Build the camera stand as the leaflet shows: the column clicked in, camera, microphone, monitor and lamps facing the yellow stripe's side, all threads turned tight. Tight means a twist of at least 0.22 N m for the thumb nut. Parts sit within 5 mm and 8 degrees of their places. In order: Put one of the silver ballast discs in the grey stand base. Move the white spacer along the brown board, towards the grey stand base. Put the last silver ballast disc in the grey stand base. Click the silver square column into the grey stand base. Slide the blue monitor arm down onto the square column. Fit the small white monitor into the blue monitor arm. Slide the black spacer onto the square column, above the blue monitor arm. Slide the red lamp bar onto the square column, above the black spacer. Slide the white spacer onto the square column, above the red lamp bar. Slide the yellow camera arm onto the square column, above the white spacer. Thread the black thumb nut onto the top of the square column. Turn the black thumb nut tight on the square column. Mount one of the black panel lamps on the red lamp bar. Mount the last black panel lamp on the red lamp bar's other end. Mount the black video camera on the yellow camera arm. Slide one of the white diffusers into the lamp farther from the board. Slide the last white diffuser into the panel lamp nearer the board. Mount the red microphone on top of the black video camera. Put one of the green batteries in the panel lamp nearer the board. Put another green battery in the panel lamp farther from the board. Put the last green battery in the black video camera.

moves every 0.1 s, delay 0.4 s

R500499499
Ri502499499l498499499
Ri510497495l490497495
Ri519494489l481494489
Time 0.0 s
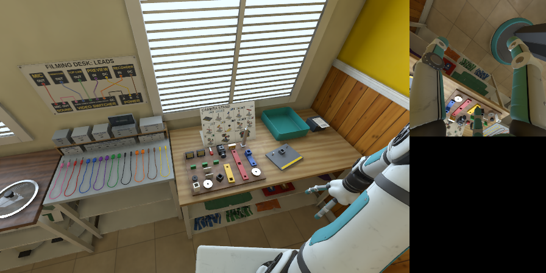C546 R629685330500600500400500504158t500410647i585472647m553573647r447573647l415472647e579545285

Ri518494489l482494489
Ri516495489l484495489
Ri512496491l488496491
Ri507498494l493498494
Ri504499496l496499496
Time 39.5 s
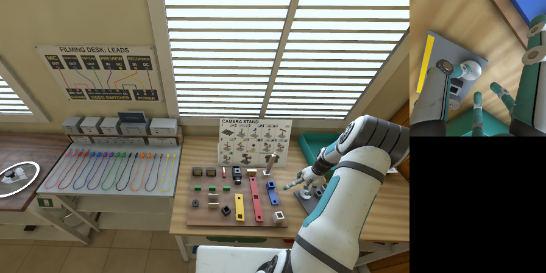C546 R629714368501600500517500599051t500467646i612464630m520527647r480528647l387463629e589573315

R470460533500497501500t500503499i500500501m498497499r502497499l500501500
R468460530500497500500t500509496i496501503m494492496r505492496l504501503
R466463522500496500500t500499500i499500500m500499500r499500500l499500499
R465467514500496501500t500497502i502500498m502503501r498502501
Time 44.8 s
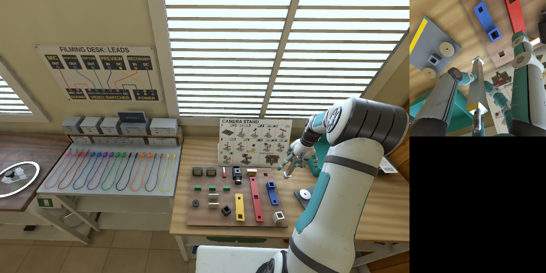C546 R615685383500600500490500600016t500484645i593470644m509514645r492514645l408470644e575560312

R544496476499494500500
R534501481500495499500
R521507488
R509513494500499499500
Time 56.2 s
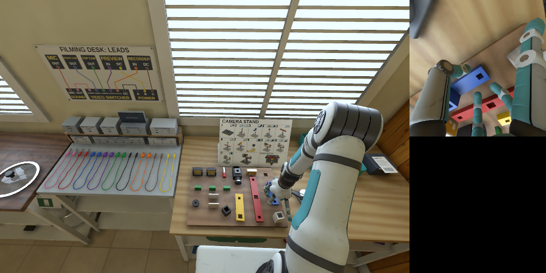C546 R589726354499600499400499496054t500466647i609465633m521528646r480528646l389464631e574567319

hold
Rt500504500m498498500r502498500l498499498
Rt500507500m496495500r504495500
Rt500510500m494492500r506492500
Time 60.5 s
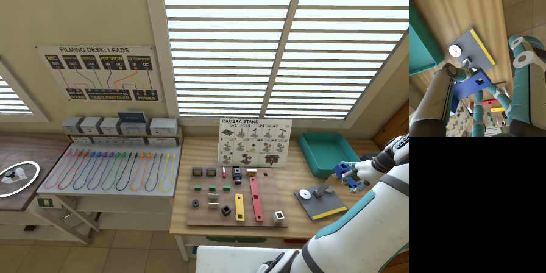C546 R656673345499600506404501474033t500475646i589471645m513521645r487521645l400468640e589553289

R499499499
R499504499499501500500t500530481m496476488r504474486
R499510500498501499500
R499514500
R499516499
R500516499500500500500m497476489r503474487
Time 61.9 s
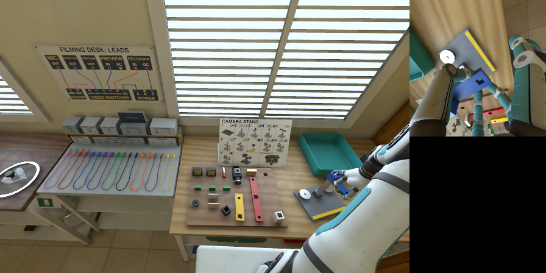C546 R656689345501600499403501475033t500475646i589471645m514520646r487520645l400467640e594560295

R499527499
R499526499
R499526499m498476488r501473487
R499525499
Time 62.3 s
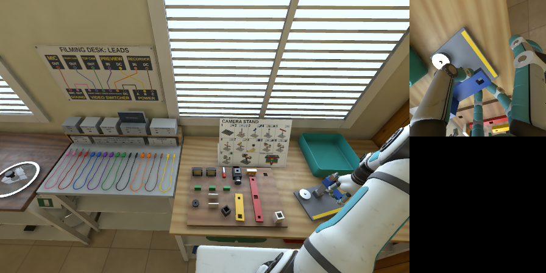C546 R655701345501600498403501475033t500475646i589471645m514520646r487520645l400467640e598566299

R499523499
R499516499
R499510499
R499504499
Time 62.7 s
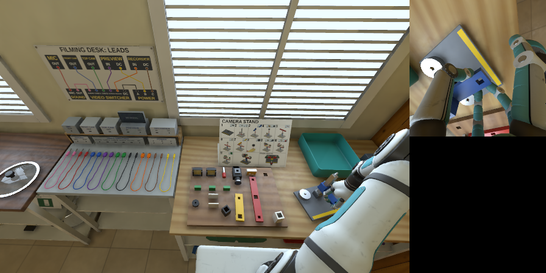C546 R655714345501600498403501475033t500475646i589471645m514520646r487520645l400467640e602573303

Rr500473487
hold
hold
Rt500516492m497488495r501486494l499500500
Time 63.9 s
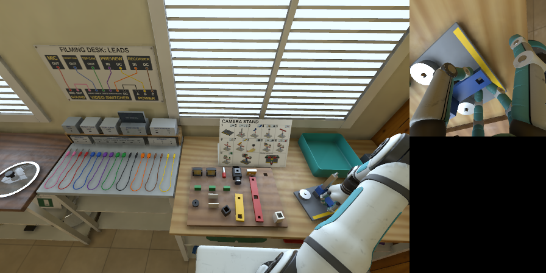C546 R656720345502600498403501475037t500472647i589471645m515522646r487522646l400467640e605579305

R499486499i515495490l491498493
R499491500i512496491l493499494
R499496500i508498493l493499493
Ri506498495l496500496
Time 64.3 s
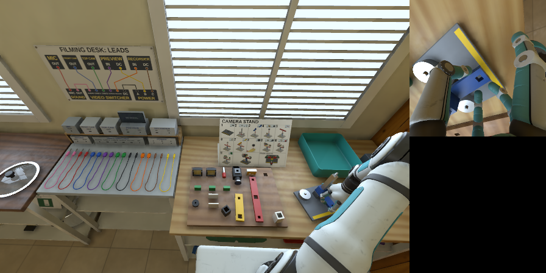C546 R655718345502600498403501475047t500468646i596469642m519525646r482526646l398466638e604577304

Rl493498493
R499497499t500501500m499499500r501499500l494498494
R499489499t500505500m497497500r502496500l497499497
R499477499
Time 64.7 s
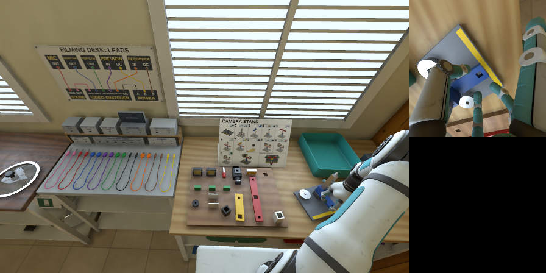C546 R655715345502600498403501475051t500466646i610464632m520527646r481527646l391465632e603575303

R498464499500500500500t500504500m498497500r503496500
R497453500t500505500m498496500r503496500
R495445502500502500500m498496500r503496500l498499498
R491442504500505501500t500504500m498497500
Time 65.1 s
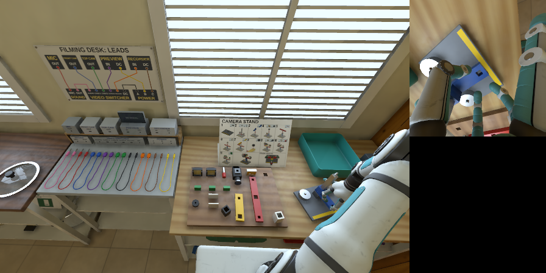C546 R655713345502600498403501475049t500467646i613463629m519526646r481526646l388464630e602574303

R484445508501509501500t500507498i499500501m496495498r504495498l499500499
R477453512501513502500t500515493i496501503m492489494r508488494l502501501
R470469516501517503500t500501500i500500499m499500500r500499500l498500498
R465485519501521503500t500495502i501500499m502503502r498503502l496499496
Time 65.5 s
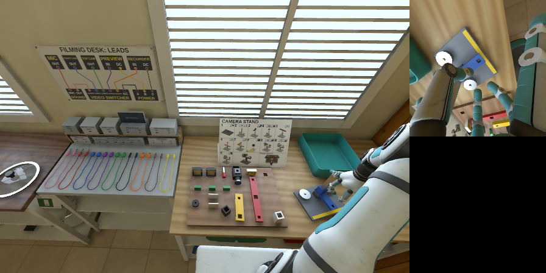C546 R654691346502600498403501477037t500474646i613463629m516522646r485521647l389464631e596563298

R458501524502525504500t500491504l495498495
R453512526502528505500l498499498
R451519527500529505500l498499498
R451522527499528506500r499501500
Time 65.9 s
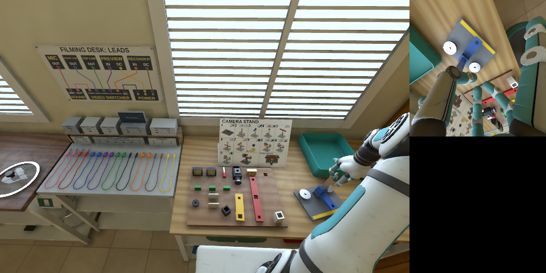C546 R645674351499600500400499495018t500484642i610464632m511515643r490514643l392465634e586553294

R452522527499528506500l496499496
R452521527498529506500
R452521527498529506500
R451522527497528507500l498499498
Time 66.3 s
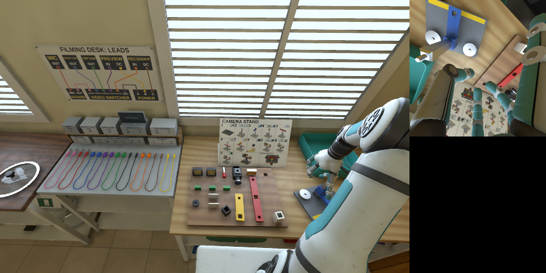C546 R623680364493600502409492541033t500476646i613463629m515520646r486519647l391465633e580552299

R452522527496528507500
R452522528495528506500
R452521528493528506500l496499496
R453521527492528506500
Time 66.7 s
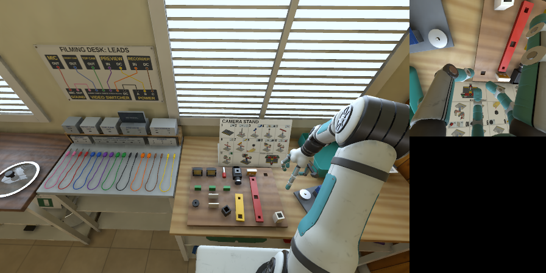C546 R601690376485599503436488576034t500475646i613463629m515520646r485520647l391465633e576557308

R458521524493525505500
R466520519494521505500l498499498
R479518511497513503500
R491516505499506502500
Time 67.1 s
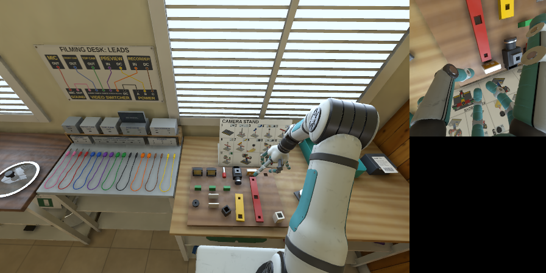C546 R580700388478597501474493596034t500475646i613463629m515520646r485520647l391465633e570565319

R497509501l496499496
hold
hold
R501499499
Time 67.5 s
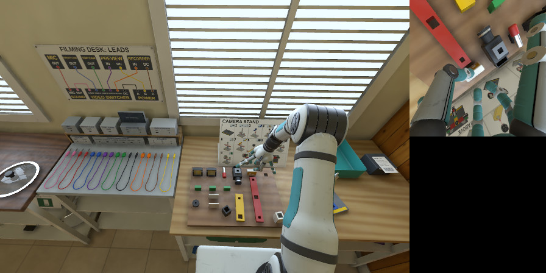C546 R567709396473596500500500600034t500475646i613463629m515520646r485520647l392465633e566574327

hold
hold
R501499499
R502500499
hold
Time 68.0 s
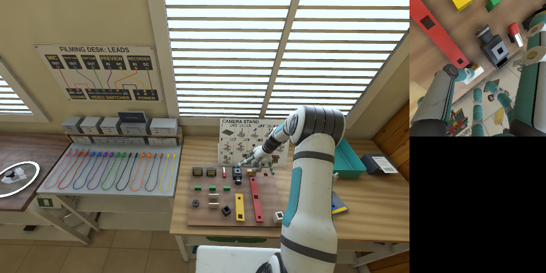C546 R566710396472596500501500600034t500475646i613463629m515520646r485520647l391465633e566576328

hold
hold
R500505500
R500513500
R500519499
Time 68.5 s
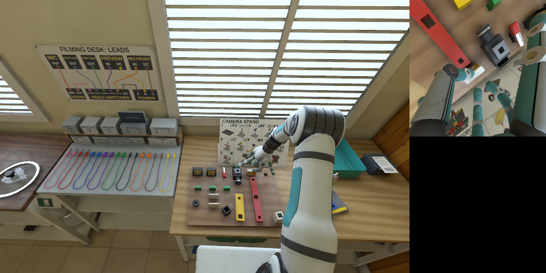C546 R567711396472596500501500600034t500475646i613463629m515520646r485520647l391465633e566576328

R500520499
R500517498
R501512499
hold
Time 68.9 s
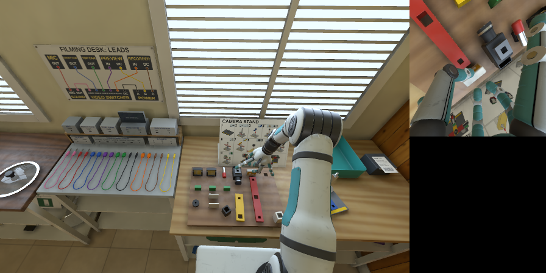C546 R567715396472596500501500600034t500475646i613463629m515520646r485520647l391465633e566578330

R500501499
hold
hold
Rt500501500m499499500r501499500
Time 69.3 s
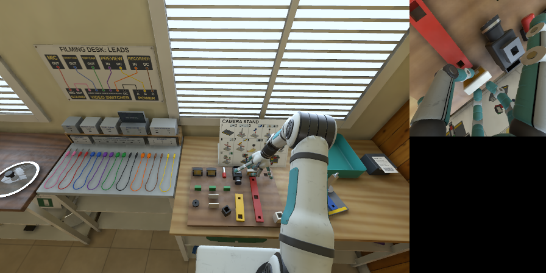C546 R567722396472596500501500600034t500475646i613463629m515520646r485520647l391465633e567583332

Rt500505500m497496500r503496500
Rt500508500m495493500r505493500
Rt500510500m494491500r506491500
Rt500504500m498497500r502497500
Rt500508496i498501502m496494496r505494496l497499497
Rt500519487i495502505m490487489r510486489l500500499
Rt500528479i494502505m485479482r515479482l502501502
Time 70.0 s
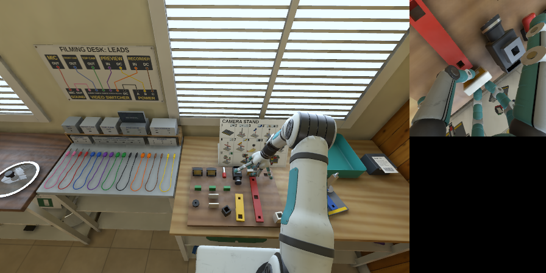C546 R567722396472596500501500600029t500478646i613463629m513518647r487518647l391465633e567584332

R501497499t500527479i494502505r514479482l504501504
R501489499t500527480i494502505m487479484r514478483l504501503
R501481499i494502505l504501503
R503475496i494502504r513478484l505502504
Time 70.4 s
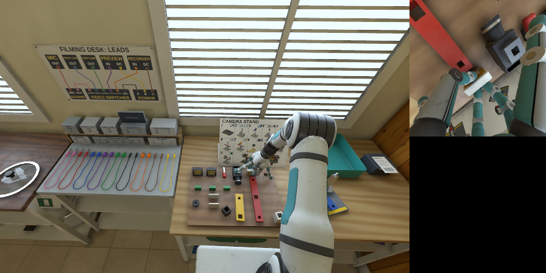C546 R567722396472596500501500600016t500484646i611464631m509513646r491513646l392465634e567584332

R509473490i495501503
R520475479500499500500i497501502m488478484l502501502
R530480467500497500500i495502503r512478483
R538486459500496500500
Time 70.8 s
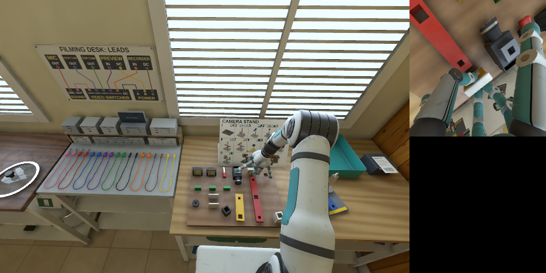C546 R567718396472596501501500600014t500486645i604466637m508513645r492513645l397467638e567581331

R542491456500496500500
R543494455499497500500i496501502
R542495454499497500500
R542495454500497500500
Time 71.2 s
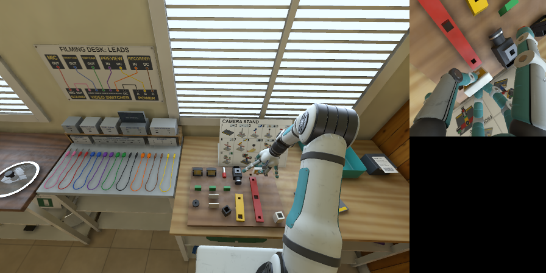C546 R575708387472596500499499600014t500486645i599468641m508513645r492513645l401468641e570571323

R543494454i497501501m489478484r512477483
R544494455500499499500
R544495456
R547495460499498500500i498500501r511477483
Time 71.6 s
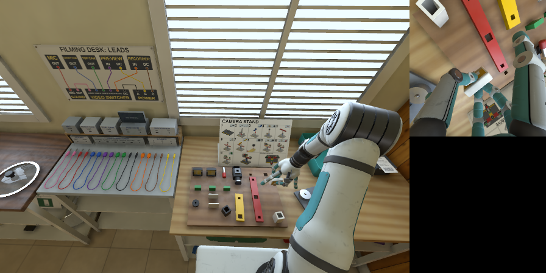C546 R593705368472596499494499600014t500486645i593470643m508513645r492513645l402469641e579564314

R551495465499497500500
R554495476500495500500
R556495487500494499500
R556496501499493499500
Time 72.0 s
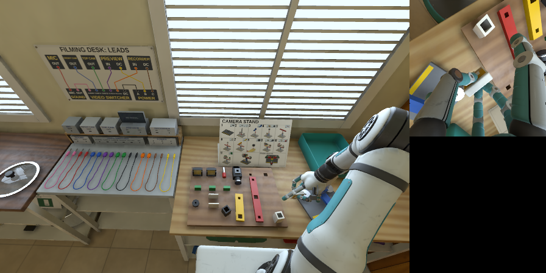C546 R612703349472596500492498600014t500486645i590471644m508513645r492513645l402469641e589561303

R552498512500491499500
R543502515500492499500m490477485
R533507512500494499500
R518512507500496500500
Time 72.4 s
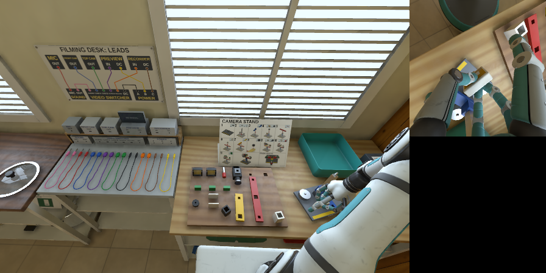C546 R636701338472596498485498599014t500486645i589471645m508513645r492513645l402469641e599565297

R506513502
R500508500m490477484r510476483
hold
hold
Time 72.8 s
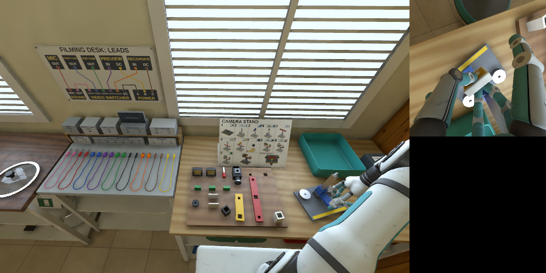C546 R654701342472596494475499597014t500486645i589471645m508513645r492513645l402469641e608578300

R499498500500500499500
hold
R499499499
R499500498501499500500
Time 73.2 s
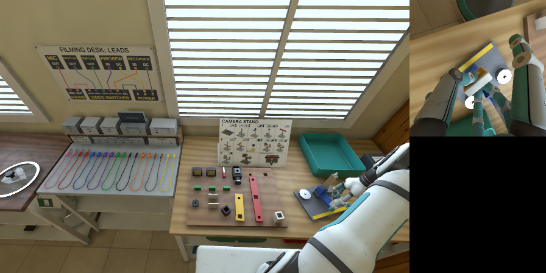C546 R657706344472596494473499596014t500485645i589471645m508513645r492513645l402469641e610582301

R499501497
R499502498
R499503499
R499503499
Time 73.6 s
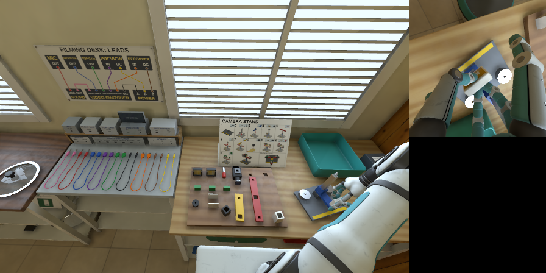C546 R657706344473596494473499596014t500485645i589471645m508513645r492513645l402469641e609582301

R499503499501500500500
R499504499m491477484r509476483
R499504499
R499504500
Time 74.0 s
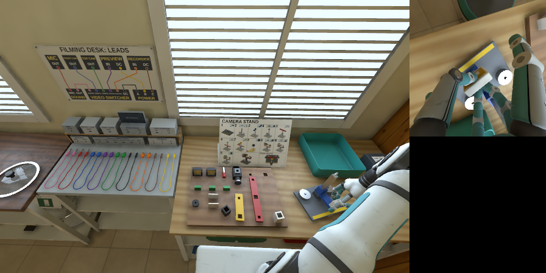C546 R657708343473596494472498596014t500485645i589471645m508513645r492513645l402469641e610583301

R499504500
R499503499
R499502499
hold
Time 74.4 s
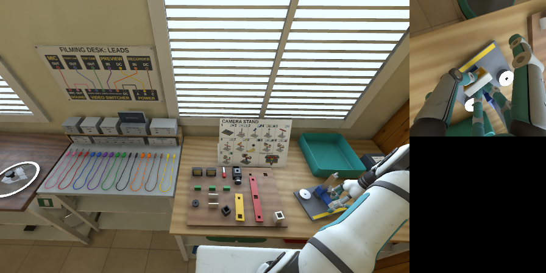C546 R657710343473596495472497596014t500485645i589471645m508513645r491513645l402469641e610584302

R499499499
hold
R500499499m492477484
hold
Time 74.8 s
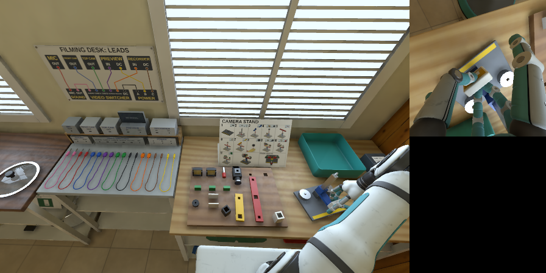C546 R657711344473596495472497596014t500485645i589471645m508513645r492512645l402469641e611585302

hold
hold
Rt500522485m491483489r509482488
R499498499t500509495m498492496r503492496l499500500
Rt500499500m501500500r499500500
